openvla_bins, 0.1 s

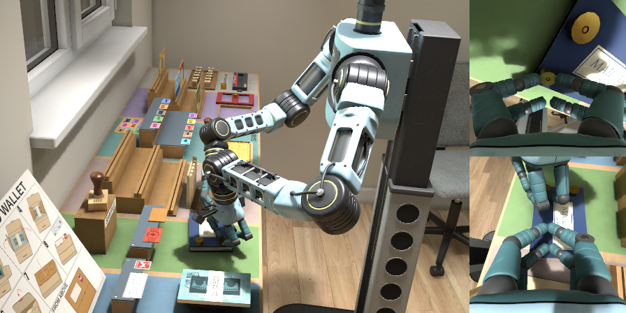R -44 140 1463, 5 94 -33, -99 0 -13, 0, tips 18 -6 130, 19 7 130, -19 8 129, -19 -5 129. L -10 213 1385, 9 86 51, -55 -38 74, 16, tips 19 16 108, 19 -16 108, -19 -10 105, -19 11 105. Base. Camera 795, 6 -90 -42

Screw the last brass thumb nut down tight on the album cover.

128 128 128 128 128 128 0 128 128 128 128 128 128 128 128 128 128 128 128 129 129 127 127 147 137 0 128 128 128 128 128 128 128 129 129 128 128 128 128 128 128
